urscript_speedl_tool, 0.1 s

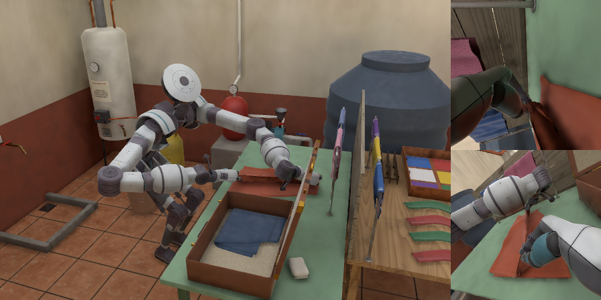R 32 1033 1799, 33 48 81, 93 0 -38, 0, tips 19 49 153, 31 61 154, 4 64 156. L 459 1050 1756, 36 50 79, -91 -1 42, 0, tips 21 -45 154, 30 -63 155, 5 -58 153. Base. Camera 1114, -1 44 90, 100 2 0

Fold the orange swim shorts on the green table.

speedl(in_tool([-0.111, 0.012, -0.045, 0.00, 0.00, 0.00]), a=5) # right
rq_move(255) # right
set_thumb([0.000, 0.000, 0.000]) # right
set_index([0.000, 0.000, 0.000]) # right
set_middle([0.000, 0.000, 0.000]) # right
speedl(in_tool([0.067, 0.002, -0.022, 0.00, 0.00, 0.00]), a=5) # left
rq_move(255) # left
set_thumb([0.000, 0.000, 0.000]) # left
set_index([0.000, 0.000, 0.000]) # left
set_middle([0.000, 0.000, 0.000]) # left
set_base([0.000, 0.000, 0.00])
